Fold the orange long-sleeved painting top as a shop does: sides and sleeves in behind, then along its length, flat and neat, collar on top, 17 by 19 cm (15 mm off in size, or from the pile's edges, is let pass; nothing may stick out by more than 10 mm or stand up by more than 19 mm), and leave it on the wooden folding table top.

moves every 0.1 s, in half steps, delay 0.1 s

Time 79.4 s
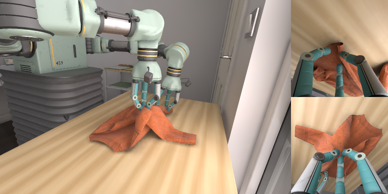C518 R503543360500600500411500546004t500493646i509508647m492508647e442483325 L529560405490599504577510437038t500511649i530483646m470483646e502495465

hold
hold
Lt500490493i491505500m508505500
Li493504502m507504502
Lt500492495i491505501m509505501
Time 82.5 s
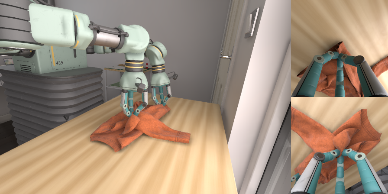C518 R493553365500600500402500520004t500493646i508508647m492508647e438489321 L525559411522597489581476447002t500503644i509496646m487495647e504499488

R491518505500490500500 L490504510494496488500
R492518504500490500500 L489504507493496489500
R493514502 L492502507495498491500
R493512502500494500500 L492500507495498493500
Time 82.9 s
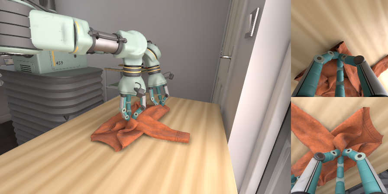C518 R491556366500600500401500515004t500493646i508508647m492508647e438491320 L524560412529595486580468450002t500503644i509496646m487495647e504500491

hold
L496500502
hold
hold
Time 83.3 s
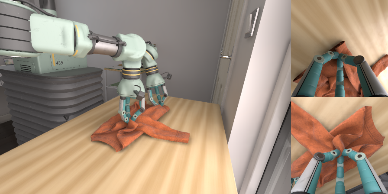C518 R491558366500600500401500513004t500493646i509508647m492508647e438491320 L523561413531594485580466451002t500503644i509496646m487495647e504501492

hold
R500498500 Lt500513503i504497501m500498500
R500500500 Lt500523503i511493501m492493499
R501502498500502500500 Lt500526503m490492499
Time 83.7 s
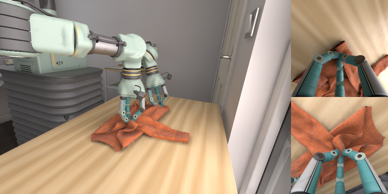C518 R491558366500600500401500513004t500493646i509508647m492508647e438491320 L523561413531594485580466451013t500514646i512493646m487493646e504501492

R500504497 Lt500512501m492495500
R501504496 Lt500501500m497498500
R502504494500502500500 Lt500496500m500500501
R502504494500504500500 Lt500496500
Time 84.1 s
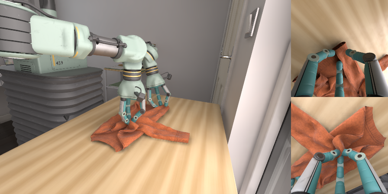C518 R492559366499600500401499514004t500493646i509508647m492508647e438492320 L523561413531594485580466451032t500525647i520489647m480488646e504501492

R502504494 Lt500498500
R502504494
R502502494498502499500
R501502496
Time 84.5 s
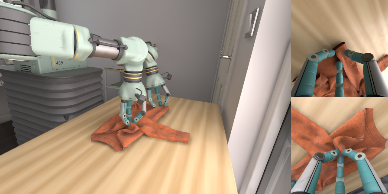C518 R492560364499600500401499515004t500493646i509508647m492508647e438493320 L523561413531594485580466451030t500523647i520489647m480488647e504501492

R500502497
hold
hold
hold
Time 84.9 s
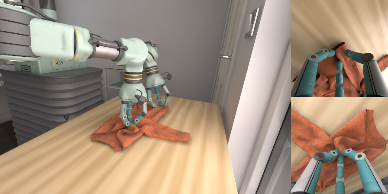C518 R493561364500600500401500516004t500493646i509508647m492508647e438493320 L523561413531594485580466451031t500523647i520489647m480488647e504501492

Rt500493501i503499500m496498500 L499490502502498501500t500504500i504498500m497498500
R497496500t500482501i512503499m488503499 L499484502502498504500t500510500i509495500m492495500
Rt500471499i522509498m478508498 L499476504502496507500
Rt500479499i517509499m483509499 L499472504502496510500
Rt500492500i509506501m491506501 L501466506504494511500
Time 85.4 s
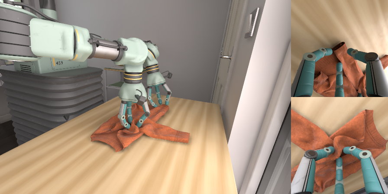C518 R493561364500600500401500516043t500468646i525514646m475513646e438493320 L523558413528595487582469452048t500533647i528484647m473484647e504499491

R499494502t500501501 L502464507506494512500
Rt500503501i499500501m501500501 L500466510504492514500
L501468511504492514500
L499472514503488513500
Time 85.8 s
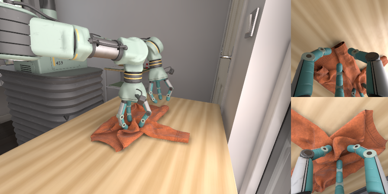C518 R493560364500600500401500516046t500469647i527515647m473515647e438493320 L523553415521597490586477455050t500533647i529484647m472483647e504495490

R497496500 L499472517502486510500
L499474520502484507500
R497494500 L498474524502482507500
R498488499 L499474527502482507500
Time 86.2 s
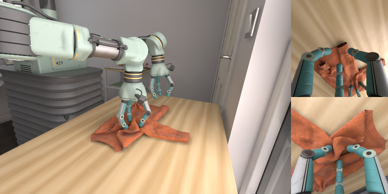C518 R493560364500600500401500516045t500469647i526515647m474515647e438493320 L523548418516598493591483462050t500533647i529484647m472483647e504492492

R498478499 L496474530502482507500
R500468497 L496474533499482507500
R501460498 L494478539501480508500
R504458498501502498500 L495478542501480508500
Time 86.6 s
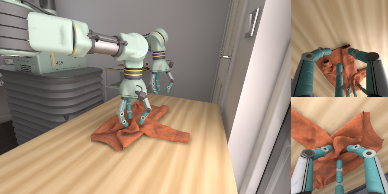C518 R493556363500600500401500516045t500469647i526515647m474515647e438490320 L523545423512599495595487473050t500533647i529484647m472483647e503490496

R505460497501504498500 L495480545502480507500
R508462496500508500500 L494480546502482507500
R512464494500512500500 L492482548502482507500
R518464497500514500500 L494484549502482507500
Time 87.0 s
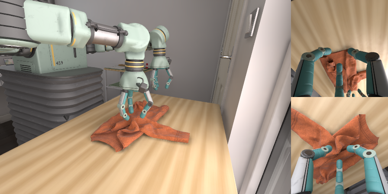C518 R495549363500600500402500521045t500469647i526515647m474515647e438486321 L522541432508600498599492485050t500533647i529484647m472483647e502488501

R522468495500516500500 L493486551502482507500
R528470494500516500500 L493488551502484507500
R532472492500516500500 L493490551501484506500
R535476492500514500500 L492492548501486506500
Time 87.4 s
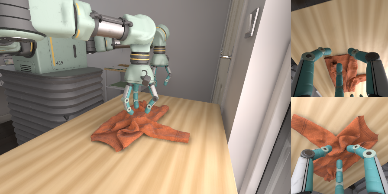C518 R499544362500600500404500529045t500469647i526515647m474515647e440483323 L521540440504600499600496494050t500533647i529484647m472483647e501487508

R536482490500514500500 L494492546501486506500
R536486490500512500500 L493494543501488506500
R535490492500512500500 L493494538502490504500
R531492494500510500500 L494496533502492504500
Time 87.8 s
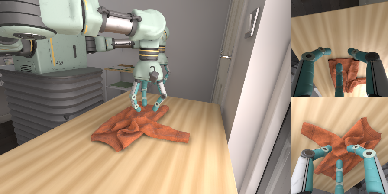C518 R506542360499600500407499536045t500469647i526515647m474515647e443482327 L520539448501600499600499501050t500533647i529484647m472483647e499487515

R524494496498508499500 L493496528500492503500
R514496496
hold
hold
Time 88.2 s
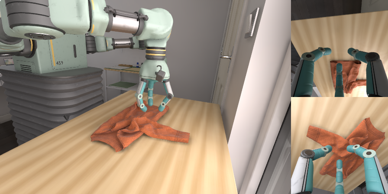C518 R509542360500600500408500539045t500469647i526515647m474515647e445482330 L520539451500600500600500505050t500533647i529484647m472483647e497487518

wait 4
R496498499
hold
hold
L498498499
hold
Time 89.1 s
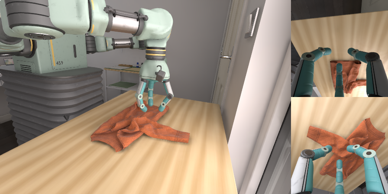C518 R509542360500600500408500539045t500469647i526515647m474515647e445482330 L520539451500600500600500505050t500533647i529484647m472483647e497487518

hold
Rt500486500i493496502m507496502
hold
Ri493496502m508496502
Ri490494499m510494499
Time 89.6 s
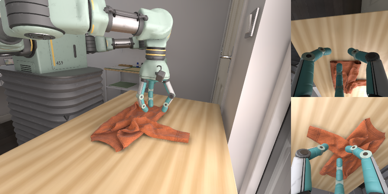C518 R509542360500600500408500539045t500456647i521512649m480512649e445482330 L520539451500600500600500505050t500533647i529484647m472483647e497487518

Ri489494498m511494498
Rt500499500i490494498m509495498
hold
Rm503498499
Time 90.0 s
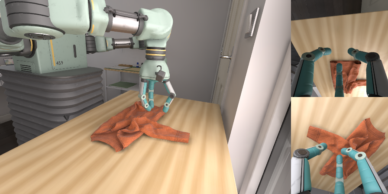C518 R509542360500600500408500539029t500455647i510505647m490506647e445482330 L520539451500600500600500505050t500533647i529484647m472483647e497487518

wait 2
R504500498
R513502497
R521506496501502498500
R525510497
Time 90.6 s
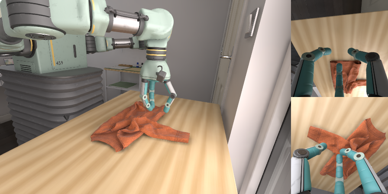C518 R511542359500600500408500539027t500455647i508505647m491505647e446482331 L520539451500600500600500505050t500533647i529484647m472483647e497487518

R530514498
R532518498
R535520498498502499500
R535524498
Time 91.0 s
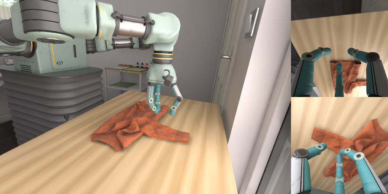C518 R516545359500600500408500540027t500455647i508505647m491505647e450485336 L520539451500600500600500505050t500533647i529484647m472483647e497487518

R534526496500504497500
R534530496
R531530497
R531532497500502497500
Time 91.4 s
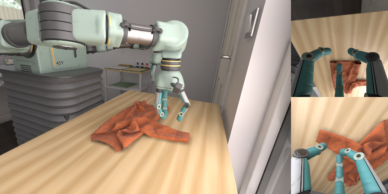C518 R523550358501600500409501542027t500455647i508505647m491505647e454489343 L520539451500600500600500505050t500533647i529484647m472483647e497487518

R525534497
R525536497
R521538496
R517538498
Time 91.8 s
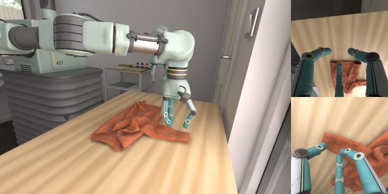C518 R529556358502600500410501543027t500455647i508505647m491505647e458494350 L520539451500600500600500505050t500533647i529484647m472483647e497487518

R511536499
R506532499
R500526500
R496520499
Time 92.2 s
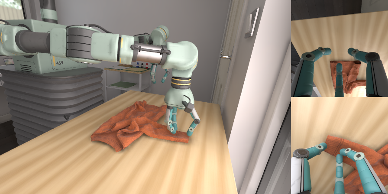C518 R531563358502600500410501543027t500455647i508505647m491505647e460498355 L520539451500600500600500505050t500533647i529484647m472483647e497487518

R493512499
hold
hold
Ri501501500
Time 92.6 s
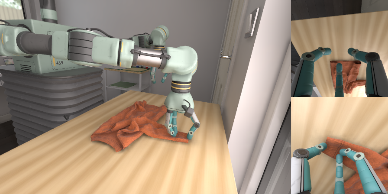C518 R531565358502600500410502543026t500455647i508504646m492504646e460499355 L520539451500600500600500505050t500533647i529484647m472483647e497487518

hold
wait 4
Rt500515500
Rt500518500
Rt500517500
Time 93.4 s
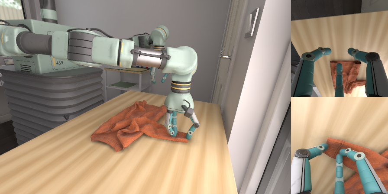C518 R531565358502600500410502543019t500466647i508504646m492504646e460499355 L520539451500600500600500505050t500533647i529484647m472483647e498487518

hold
hold
hold
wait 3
Rt500514499i497499499m503499499
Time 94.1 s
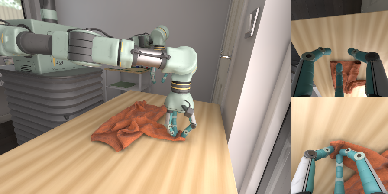C518 R531565358502600500410502543013t500475647i508504646m492504646e460499355 L520539451500600500600500505050t500533647i529484647m472483647e498487518

Rt500516498
Rt500516497
Rt500516495
hold
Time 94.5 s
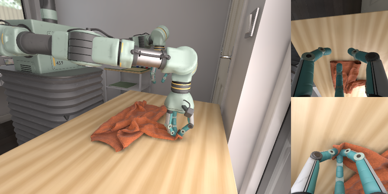C518 R532565358502600500410502543003t500489646i506506646m494506646e460499355 L520539451500600500600500505050t500533647i529484647m472483647e497487518

hold
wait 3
R492492501498498499500
R487482503498496496500
R485470506497492495500
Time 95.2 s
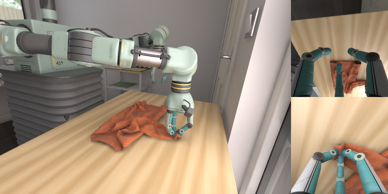C518 R531565358502600499409502542003t500491647i506507646m494508646e459498354 L520539451500600500600500505050t500533647i529484647m472483647e497487518

R482462509498490493500
R481454511496488492500
R480452512496486492500
R479448514496486489500
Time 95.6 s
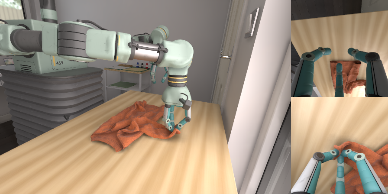C518 R529557360507600497407508535003t500491646i506507646m494508646e456493345 L520539451500600500600500505050t500533647i529484647m472483647e497487518

R477448515496484489500
R476446517496484489500e482476468
R474446520496482489500
R473448524496480489500
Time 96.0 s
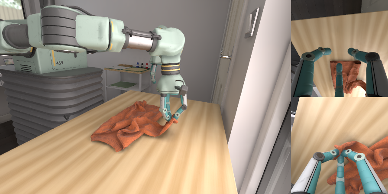C518 R526550362513599496405514527003t500491646i506508646m494508646e452488338 L520539451500600500600500505050t500533647i529484647m472483647e497487518

R471450526494478488500
R470450527492474488500
R469450532490470490500
R467452538491466492500
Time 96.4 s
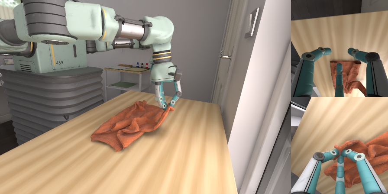C518 R522542367521598494403522513003t500491646i506508646m493508647e448482334 L520539451500600500600500505050t500533647i529484647m472483647e497487518

R466452542491466492500
R464454545489464494500
R462456547488464493500
R463460550488464493500
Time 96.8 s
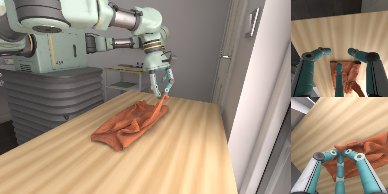C518 R517534374527596493404526491003t500492646i506508646m493508647e446476333 L520539451500600500600500505050t500533647i529484647m472483647e497487518

R463464552489464491500
R463470552489464491500
R464476551489464491500
R465484549488466493500
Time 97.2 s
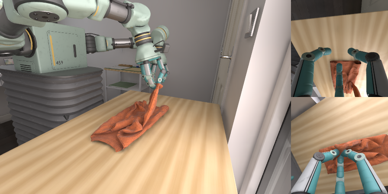C518 R511528383533594492410530469003t500492646i506508646m493508647e445470334 L520539451500600500600500505050t500533647i529484647m472483647e497487518

R467492548488466493500
R468500546488466493500
R468508546487466494500
R470512543487468494500
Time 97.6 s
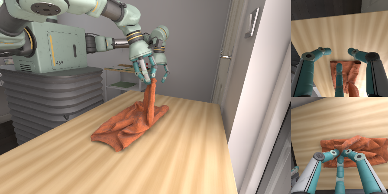C518 R506527391539592493419530449003t500492646i506508646m492508647e446468336 L520539451500600500600500505050t500533647i529484647m472483647e498487518

R473516543485470493500
R475518541488472493500
R476522540488474493500
R477524535489476494500
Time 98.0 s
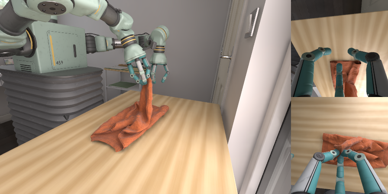C518 R502530399544590493431528433003t500492646i506508646m492508647e448467340 L520539451500600500600500505050t500533647i529484647m472483647e498487518

R479524532488476496500
R481524531491478495500
R481522526491480495500
R484522523493484497500
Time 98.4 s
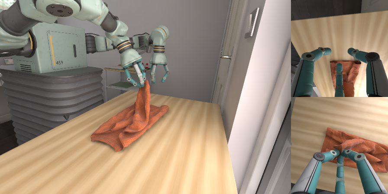C518 R499535405548588493442525423003t500492646i506508646m492508647e450468344 L520539451500600500600500505050t500533647i529484647m472483647e498487518

R486518520494486498500
hold
R493504505498496499500
hold
